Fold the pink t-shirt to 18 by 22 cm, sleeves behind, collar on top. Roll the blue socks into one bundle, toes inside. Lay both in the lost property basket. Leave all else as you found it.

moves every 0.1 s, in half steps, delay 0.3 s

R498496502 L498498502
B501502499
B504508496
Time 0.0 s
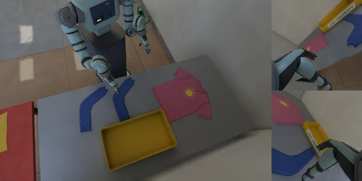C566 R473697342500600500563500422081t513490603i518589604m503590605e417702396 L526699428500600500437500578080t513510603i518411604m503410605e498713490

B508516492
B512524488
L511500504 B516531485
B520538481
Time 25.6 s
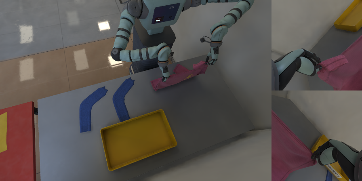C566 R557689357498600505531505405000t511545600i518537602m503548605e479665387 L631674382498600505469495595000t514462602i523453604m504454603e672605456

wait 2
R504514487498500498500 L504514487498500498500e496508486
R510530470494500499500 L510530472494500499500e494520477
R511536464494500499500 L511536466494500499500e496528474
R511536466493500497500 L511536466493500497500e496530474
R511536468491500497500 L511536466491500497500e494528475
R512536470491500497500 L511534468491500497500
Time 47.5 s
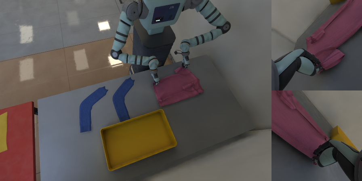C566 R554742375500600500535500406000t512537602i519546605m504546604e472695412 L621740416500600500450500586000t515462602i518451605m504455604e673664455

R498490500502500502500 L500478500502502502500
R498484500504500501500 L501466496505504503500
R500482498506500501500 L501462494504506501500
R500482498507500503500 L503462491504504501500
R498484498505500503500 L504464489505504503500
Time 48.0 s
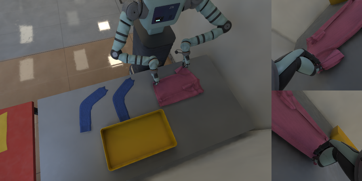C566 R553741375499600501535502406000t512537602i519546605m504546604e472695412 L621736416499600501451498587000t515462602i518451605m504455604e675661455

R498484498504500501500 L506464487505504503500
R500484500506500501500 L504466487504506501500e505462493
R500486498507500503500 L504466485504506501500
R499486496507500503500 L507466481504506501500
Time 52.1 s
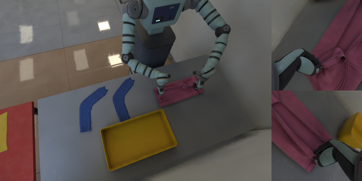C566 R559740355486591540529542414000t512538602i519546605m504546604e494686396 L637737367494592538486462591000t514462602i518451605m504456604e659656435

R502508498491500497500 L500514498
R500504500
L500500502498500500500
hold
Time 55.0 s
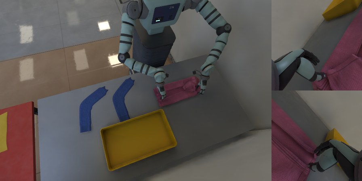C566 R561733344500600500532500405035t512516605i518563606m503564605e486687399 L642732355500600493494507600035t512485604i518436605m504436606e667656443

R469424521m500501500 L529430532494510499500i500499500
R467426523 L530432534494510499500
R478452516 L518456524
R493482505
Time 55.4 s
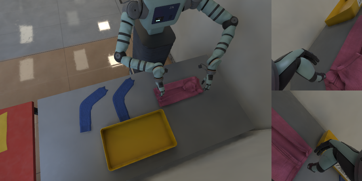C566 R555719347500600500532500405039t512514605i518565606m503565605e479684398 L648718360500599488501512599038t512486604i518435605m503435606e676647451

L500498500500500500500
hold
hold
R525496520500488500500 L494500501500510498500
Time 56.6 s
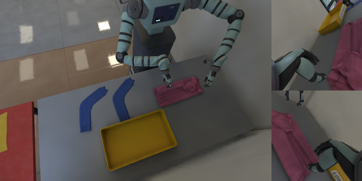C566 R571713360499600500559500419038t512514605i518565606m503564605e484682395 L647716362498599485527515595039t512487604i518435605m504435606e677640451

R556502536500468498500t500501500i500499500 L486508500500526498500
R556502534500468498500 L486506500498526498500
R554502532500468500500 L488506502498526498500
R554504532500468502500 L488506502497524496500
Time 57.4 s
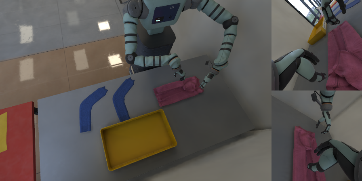C566 R596716374499600500590501457036t512515605i518563606m503564605e501682393 L643720361497599484561515578038t513486604i518436605m504435606e675650451

R549512529501468504500 L486508500499524496500
R547514529501468504500 L488508500497524496500
R547514529500468502500 L488506500497524496500m500501500
R547516527500468502500 L486506498499524496500i500501500
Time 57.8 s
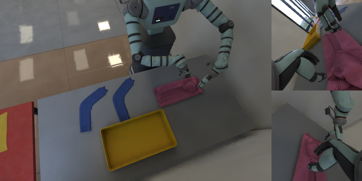C566 R608719381495600499598505480036t512515605i518563606m503564605e513680392 L640723360495599484575514565037t513486604i518436605m504436606e672658449

R547518527501468504500 L486506498499524496500
R546518525499466504500 L488506498497524496500
R542518524499470504500 L488506500497522496500
R525510516500482502500 L490502502500514498500
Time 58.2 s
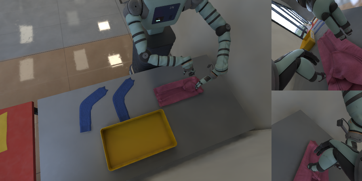C566 R620724387492600498599509508036t512515605i518563606m503564605e529677396 L638725360495599484587513548036t513485604i518436605m504437606e667663445

hold
hold
hold
hold
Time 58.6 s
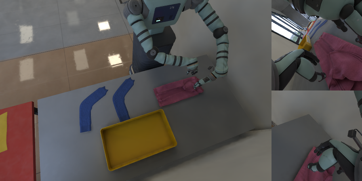C566 R626727390490599497597511523036t512515605i518563606m503564605e538675400 L636727360494598483592512538036t513485604i518436605m504437606e664664442

hold
hold
R496496501
hold
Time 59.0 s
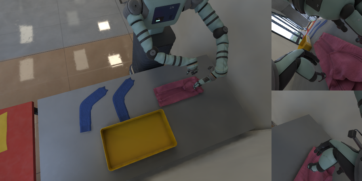C566 R626727390490599497597510523036t512515605i518563606m503564605e537675400 L636727359494598484592512538036t513485604i518436605m504437606e664664442

hold
hold
B501504500
B505516500
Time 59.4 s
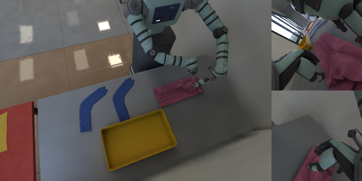C566 R626726390490599497597510523036t512515605i518563606m503564605e537675400 L636727360494598484592512538036t513485604i518436605m504437606e664664442

B509530500
B512539499
B512539499
B509530500
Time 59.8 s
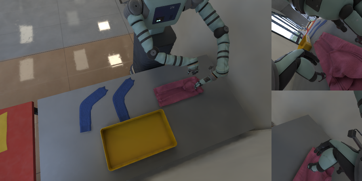C566 R631726390491600497597509523036t512515605i518563606m503564605e544675400 L641726360495599484592511538036t513485604i518436605m504437606e670664442

B505514500
hold
hold
hold
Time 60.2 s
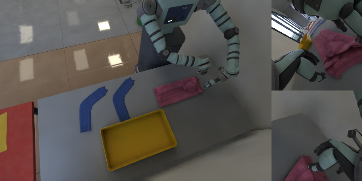C566 R649727391489599497597512523036t512515605i518563606m503564605e557675400 L659728360493598484592513538036t513485604i518437605m504437606e684664443

hold
hold
hold
hold
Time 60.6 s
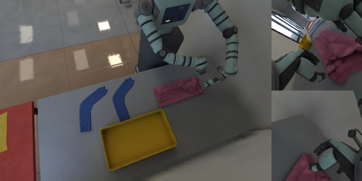C566 R644726390491600497597510522036t512515605i518563606m503564605e557675400 L654726360495599484592511538036t513485604i518437605m504437606e683664442

hold
hold
R501510506500498500500 L496508499500500498500
R508524511500496500500i500501500 L501520494501500496500m500499500
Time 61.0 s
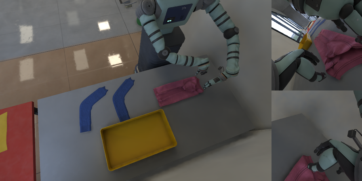C566 R646727390490599497597511522036t512515605i518563606m503564605e557675400 L656727360494598484592512538036t513485604i518437605m504437606e683664443

R508530511500496500500e516500512 L503524493501498496500
R505528507500494500500t500499500m500501500e515494508 L499524494501498496500i500499500
R501526504e515492506 L495524495501500494500
R499526506500496498500e515494508 L493522497501500494500
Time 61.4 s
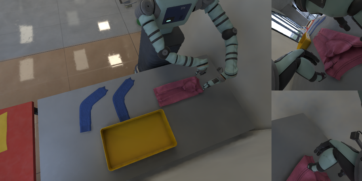C566 R647731392490599497596511525036t512515605i518564606m503564605e559676402 L656731358496599484592510538036t513485604i518437605m504436606e680666440

R499526504e515494508 L494522499
R498528502e518496509 L496524503
R498530500e518498511 L498526502
R496528503e518500511 L496524503
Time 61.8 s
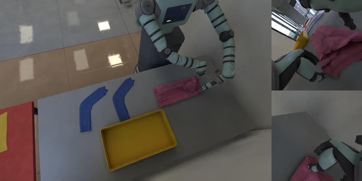C566 R648737392490599497596510528037t512514605i518564606m503564605e561675403 L656736357499599485592506538036t513485604i518436605m504436606e677668438

R496520503e514500512 L496518503
R496512501e514498510 L496510503
R496504501500500500500e509498507 L496504503
hold
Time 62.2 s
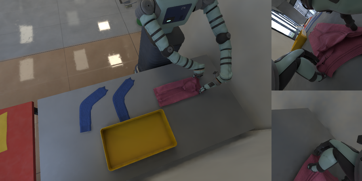C566 R648745392490599497596510528037t512514605i518564606m503564605e565674406 L656743357499599485592507538036t513485604i518436605m504436606e671671436

hold
hold
hold
hold
Ri499501500 L496494503
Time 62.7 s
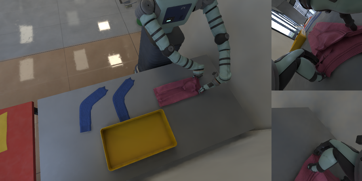C566 R648745392491600497596510528037t512514605i518563605m503564605e565674406 L655744357499599485592506538036t513485604i518436605m504436606e670672436

hold
Rt501501500i499502500
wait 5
Rt500503500i500499500m500499500 Lt500498500i500501500m500501500
R494502501t500510498i500495499m500497499 L496496503t500491499i500506499m500504499
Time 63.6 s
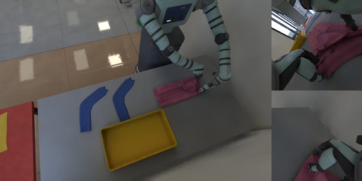C566 R648745392491600497596510528037t513515605i517564605m503564605e565674406 L655743357499599485592506538036t513485604i518436605m504436606e670672436

R492502501t501520496i500488498m500493499 Lt501480496i500513498m500507498
Rt503529490i500481495m500490497e501494496 Lt502471491i500519495m500511497
R492500501t503527490i500481495m500489497 L496496503t503473490i499518495m500511497
R492498501i500486496m500491498 Lt502483493m500509498
R492496501t501510496i500490497e499492496 L495496505t501492497i499509498
R492496501t501509497i499490498m500495500e501490494 Lt501494498i500508498m500504500
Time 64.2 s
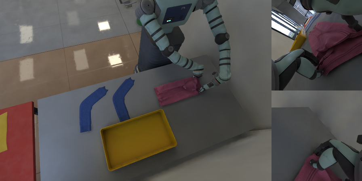C566 R647746392491600497596510528013t513531602i517554603m503558604e565673405 L655743357499599485592506539011t514469602i518447603m504443604e671672436

R492496499t500508497 Lt501495498
R492498499m500495499 Lt501495499i500508498m500504500
R492498499t500508497 Li500507498
R492498501t501510497i500490497m501495499 L496496503t501493498i500509498m500504499
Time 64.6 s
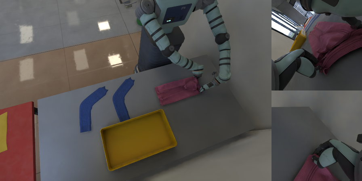C566 R646746392490599497595510528002t515537600i518550604m503552603e564672403 L655744357499599485592506538001t513463600i517450604m503449603e671672437

R492498501t501512496i500488496m501495499 Lt501488495i500512496m500506498
R492498501t502516493i500486494m501493498 Lt502485493i499514494m501507497
R492500501t502520490i499483493m500491497 Lt502481491i499516493m501508497
Rt501519490
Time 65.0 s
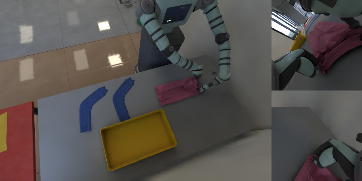C566 R646746392490599497596510528001t514536601i517550604m503551604e563671402 L655743357499599485592506538001t514464601i518450604m503450604e671672437

R494500501t501518491 L496498503t502482491
Ri499484493 Lt502483492
Rt502521489i499481492m501491496 Lt502479489i499519492m500509496
Rt502522488i500480491 L498496502t502478488i498519491
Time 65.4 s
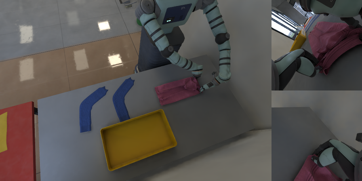C566 R645746392490599497596510528000t514537602i517550605m503549605e563671402 L655743358499599485592506539000t514463602i518450605m504451604e671672437

Rm501490496 Li500520491m500509496
Rt501523487 Lm501509496
Rm500490495 Lt502477488
hold
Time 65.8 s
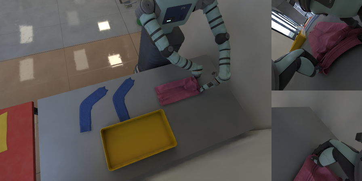C566 R645746391490599497596510528000t515536602i520548605m504549605e563672402 L655744358499599485592506538000t513463602i514450605m503452604e671672437

R496496501 L496494501i500521491m500509496
R494492501 L496490501t502477487i500521490
R494484501 L496484501
R494474501i502480491 L494474501i500522490m500510495
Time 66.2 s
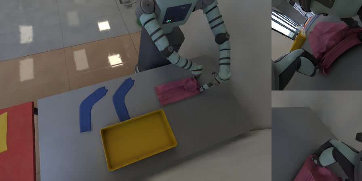C566 R645746391490599497596510528000t514536602i515548605m504548605e563672402 L655743358499599485592506538000t515463602i517450605m504453604e671672437

R492464501 L490466502
R492458501t503524487 L490462502t502476487
R492464501 L492470501
L494484501
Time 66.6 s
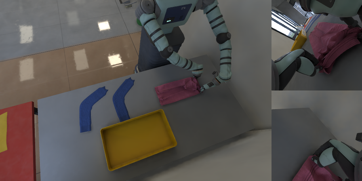C566 R644742391490599496595510528000t514536602i515549605m504548605e560669398 L654740357499599485592506539000t515463602i517450605m504453605e675670438

Rm500490495
hold
L498496502m500509496
Lt501475486
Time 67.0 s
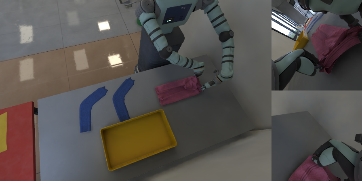C566 R643737391490599497595510528000t514537602i515549605m504548605e558666396 L653735357500599485592506539000t516463602i518451606m504455604e676668438

Li498522489
R496492501 L496492503i498523489
R492478499501500496500 L492478499500500498500
R486466498501500494500 L488466498501500496500
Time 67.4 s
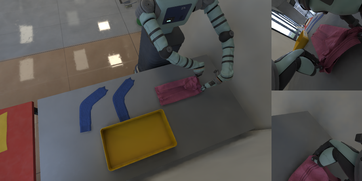C566 R643737391490599497595510528000t514537602i515549605m503548604e558666396 L653735357499599485592506539000t516463603i518450606m503459603e676668438

R482462499501500494500 L483464497
R481462497503500493500i501479490 L483466497502498498500
R481464497503500493500 L481464497501498496500
R479464497503500493500 L481466497e500472490
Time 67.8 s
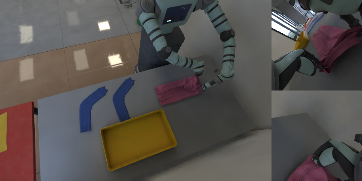C566 R642732390493600497596507528000t514537602i515549605m503548604e553664392 L652731356501599486592505539000t516463603i518450606m503459603e678665438

R477466497503500493500 L481466495500500498500
R477468495503500493500 L479468495501500496500
R475468494e473484484 L477468495
R475468494501500496500e473480484 L475468494499500496500
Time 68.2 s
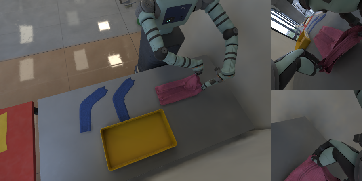C566 R639726390498600499596503528000t515537602i517549605m503547604e548661389 L649725355503599486592503539000t515463603i518450606m503459603e679660437

R473470494e470486486 L475470494499500496500
R471470494502500498500e470490488 L473470494499500496500
R471470494502500498500e468490491 L471472494499500496500
R469470493501500496500e466490491 L470470492499500496500
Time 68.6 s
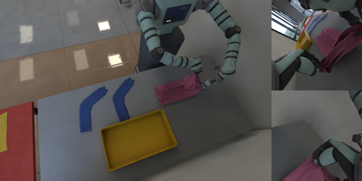C566 R633719388502600500596498528000t515537602i517549605m503547604e539657384 L644718353506599487592499540000t515463603i518450606m503459603e678654434

R467472493501498496500 L468472491499498496500
R466474491502498498500 L466474491499498496500
R464474491502500498500 L466474491499500496500
R469478493501500496500 L469478493499500496500
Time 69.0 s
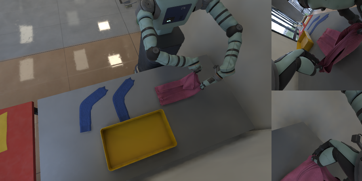C566 R627713386505600501596495528000t515537602i517549605m503547604e531654382 L638712351509599486592497540000t515463603i518450606m503459603e676650431

R481486497 L481486497
hold
hold
hold
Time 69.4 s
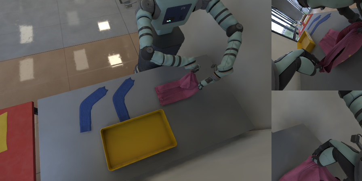C566 R620708384507600502596492528000t515537602i517549605m503547604e524653381 L631708349512598486591494541000t515463603i518450606m503459603e673647429

L500496502
hold
R500498502
R501498504
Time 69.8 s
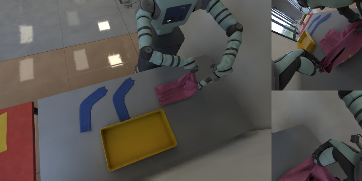C566 R620708384507600502596493528000t515537602i517549605m503547604e524653381 L631708349512598486591495541000t515463603i518450606m503459603e673647428

hold
hold
hold
hold
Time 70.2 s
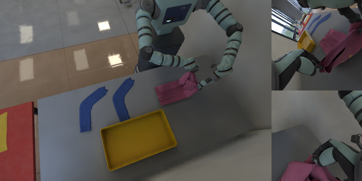C566 R620708384507600502596493528000t515537602i517549605m503547604e524653381 L631708348512598486591495541000t515463603i518450606m503459603e673647428

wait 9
R520510509499500504500 L520510509498500502500
R539526514497500507500 L541526516497502507500
R547532517497500509500 L550532521497502509500
R545530517497500509500 L547532519499502508500
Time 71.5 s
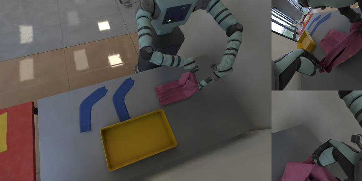C566 R621708384507600502596493528000t515537602i517549605m503547604e524653381 L631708349512598486591495540000t515463603i518450606m503459603e673647428

R539528516497502507500 L543530516499500508500
R535530515497502507500 L537530515499500506500
R531530515497500507500 L533530515499502506500
R528530514497500507500 L530532514499502506500
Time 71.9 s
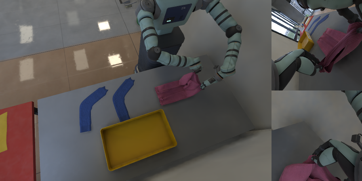C566 R631716387500600501596500528000t515537602i517549605m503547604e536655383 L642716352506599485592501539000t515463603i518450606m503459603e678654434

R528532510497500505500 L528532512497500507500
R526532510 L526530512497500507500
R522532511498500502500 L524528510497502505500
R520530509 L522530509497502505500
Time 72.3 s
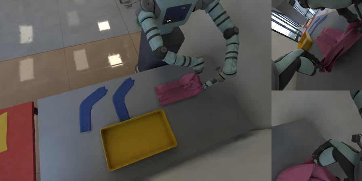C566 R639724390495600499596506528000t515537602i517549605m503547604e549660389 L650724355499599483592507539000t516463603i518450606m503459603e680662438

R520532509498500502500 L520530511497500505500
R518532509 L520528509497500505500
R516532510498500500500 L518530509497500505500
R513532508498500502500 L515530508497500505500
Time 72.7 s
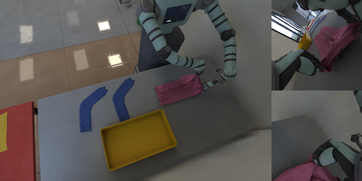C566 R643731391493600498596507528000t515537602i517549605m503547604e555663393 L655731356495598481592512537000t516463603i518450606m503459603e679667440

R511534506 L513528506497502505500
R509530505498500502500 L509526507497502505500
R505516503 L503516506
R498502502
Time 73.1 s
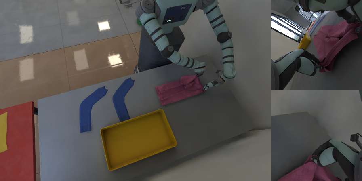C566 R648740393491600498595509528000t515537602i517549605m503547604e563669401 L660739358490597479592517536000t516463603i518450606m503459603e674673439

hold
R496496501
hold
hold
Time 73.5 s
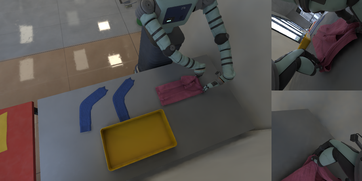C566 R649743393490599497595510528000t515537602i517548605m503547604e566671404 L660741358489597478591519536000t516463603i518450606m503459603e672674438

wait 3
R494494501 L497496505
hold
L497494505
hold
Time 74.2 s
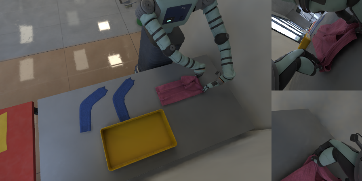C566 R649743393490599497595510528000t515536602i517548605m503547604e566671404 L660741358489597478592518536000t516463603i518450606m503459603e672674438

hold
R494502503 L494504503
R492508501 L492510501
R492508499 L492510501
